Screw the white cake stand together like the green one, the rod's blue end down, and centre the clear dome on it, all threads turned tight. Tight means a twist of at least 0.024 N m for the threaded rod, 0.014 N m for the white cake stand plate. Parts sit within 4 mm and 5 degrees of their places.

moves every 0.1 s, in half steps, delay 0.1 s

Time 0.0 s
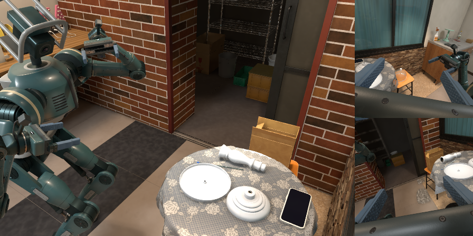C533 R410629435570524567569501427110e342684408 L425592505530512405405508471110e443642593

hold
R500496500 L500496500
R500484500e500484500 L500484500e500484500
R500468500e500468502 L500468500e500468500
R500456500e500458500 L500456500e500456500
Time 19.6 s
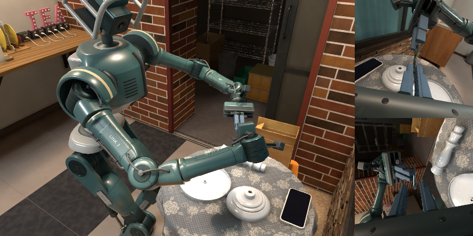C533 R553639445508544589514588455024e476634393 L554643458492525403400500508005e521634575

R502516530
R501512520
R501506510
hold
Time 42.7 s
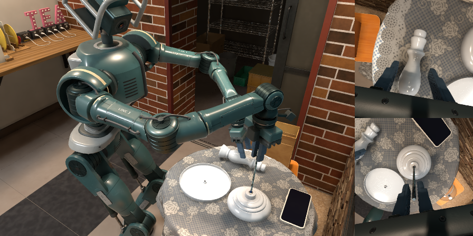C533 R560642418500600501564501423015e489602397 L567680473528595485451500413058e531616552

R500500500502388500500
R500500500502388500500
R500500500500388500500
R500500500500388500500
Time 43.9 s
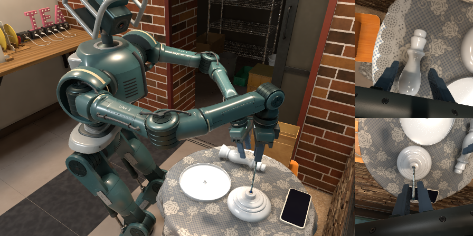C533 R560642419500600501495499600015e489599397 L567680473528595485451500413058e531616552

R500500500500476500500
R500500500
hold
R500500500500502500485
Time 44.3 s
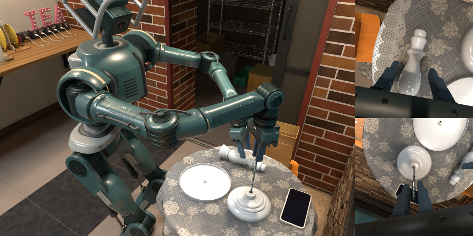C533 R560642419500600501484499599015e489599397 L567680473528595485451500413058e531616552

hold
hold
hold
R500500500500508500500
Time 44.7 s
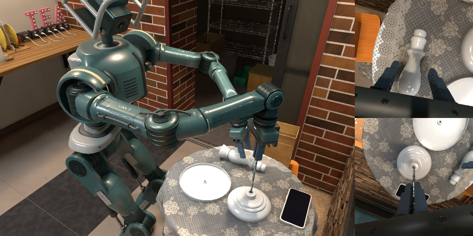C533 R560642419500600501485499599005e489599397 L567680473528595485451500413058e531616552

R500500500500546500500
R500502500500588500500
R500502500500608500500
R500500500500610500500e502510500
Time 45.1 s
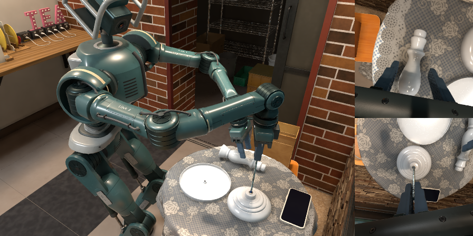C533 R560642419499600501539499592005e489599397 L567680473528595485451500413058e531616552

R500500500500610500500
R500500500498612500500
R500500500498612500500
R500500500500612500500
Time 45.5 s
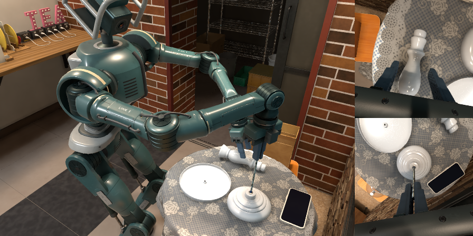C533 R560642419499600502594500534005e490601397 L567680473528595485451500413058e531616552

R498500498500612500500
R498500500498610500500
R500500500498610500500
R500500500498612500500
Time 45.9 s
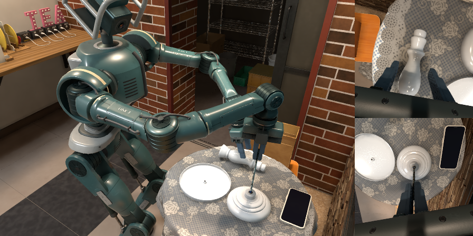C533 R560642419500600502588501453005e489602397 L567680473528595485451500413058e531616552

R500500500500612500500
R500500500500612500500
R500500500500612500500
R500500500500612500500
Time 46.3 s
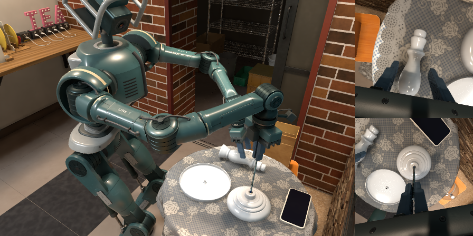C533 R560642419501600502523501403005e489602397 L567680473528595485451500413058e531616552

R500500500500612500500
R500500500500612500500
R500500500500610500500
R500500500500610500500
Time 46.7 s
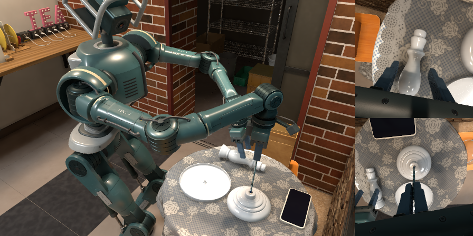C533 R560642419501600501444501417005e489603397 L567680473528595485451500413058e531616552

R500500500500612500500
R502500500500612500500e503510506
R502500500500610500500
R500500500500612500500
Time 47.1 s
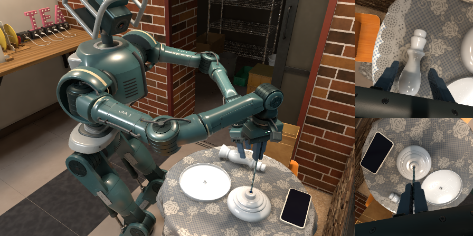C533 R560642418500600501401500486005e490605398 L567680473528595485451500413058e531616552

R500500500500612500500
R500500500500612500500
R500500500500612500500
R500500500500596500510
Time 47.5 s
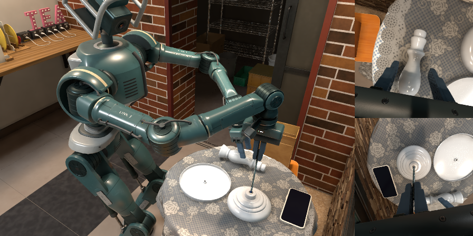C533 R560643418500600501423499564005e490606399 L567680473528595485451500413058e531616552

R500498500500520500500
R500498500500436500500
R500498500500396500500
R500500500500390500500
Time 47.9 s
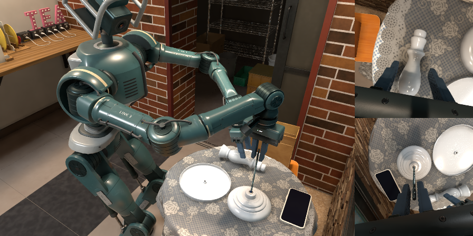C533 R560642418500600501410499543015e490605399 L567680473528595485451500413058e531616552

R500500500500388500500
R500502500500388500500
R500500500502390500500
R500500500500388500500
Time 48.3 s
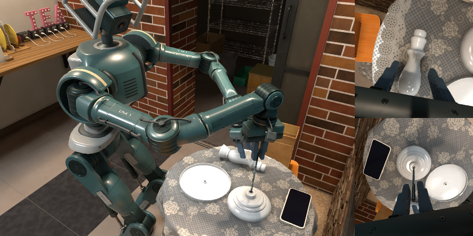C533 R560642418500600501407501463015e490604398 L567680473528595485451500413058e531616552

R500500500500388500500
R500500500500388500500
R500500500500388500500
R500500500500388500500
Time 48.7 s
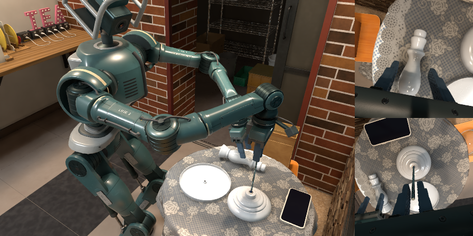C533 R560642419500600501467501406015e489603397 L567680473528595485451500413058e531616552

R500500500500390500500
R500500500500390500500
R500500500500388500500
R500500500500388502500
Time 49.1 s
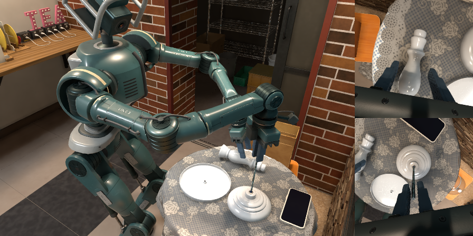C533 R560642419500600501548501412015e489602397 L567680473528595485451500413058e531616552

R500500500500390502500
R500500500502390500500
R500500500502388500500
R498500500500388500500
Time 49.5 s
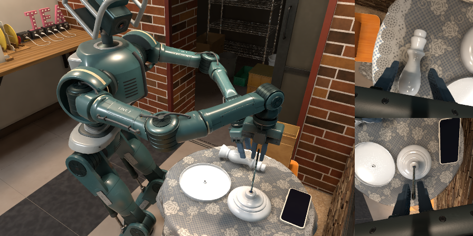C533 R560642419500600502597501476015e489601397 L567680473528595485451500413058e531616552

R500500500500388500500
R500500500500388500500
R500500500500390500500
R500500500500388500500
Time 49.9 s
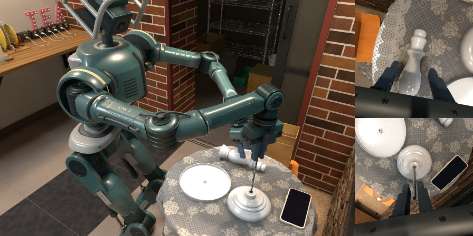C533 R560642419500600501583500556015e489600397 L567680473528595485451500413058e531616552

R500500498500388500500
R500500500500390500500
R500500500500390502500
R500500500500396502500
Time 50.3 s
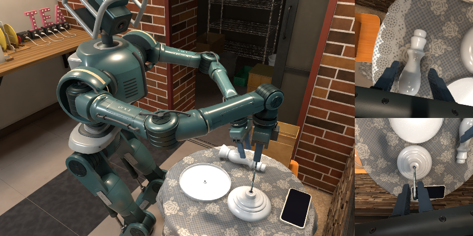C533 R560642418499600501514499599015e489599397 L567680473528595485451500413058e531616552

R500500500500434500500
R500500500500476500500
hold
hold
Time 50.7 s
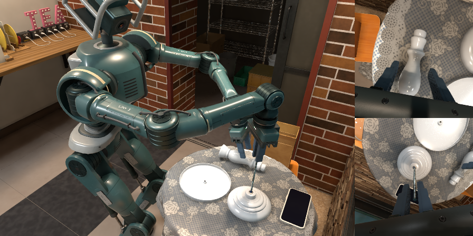C533 R560642419499600501484499599015e489599397 L567680473528595485451500413058e531616552

R502500502
R504500501500502500485
R504500501
hold
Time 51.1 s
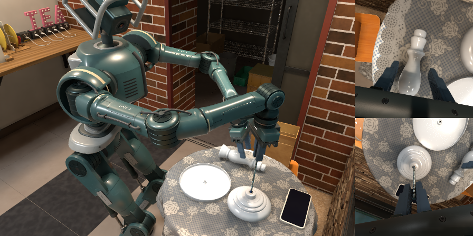C533 R560642419499600501485499599006e490599398 L567680473528595485451500413058e531616552

hold
R500500500500506498500
R500500500500546498500
R500500500500588500500
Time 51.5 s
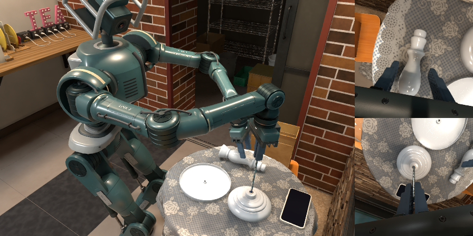C533 R560642419499600501500499600005e490599398 L567680473528595485451500413058e531616552

R502502500500606500500e502510502
R500502500500610500500
R500500500498612500500
R500500500498612500500
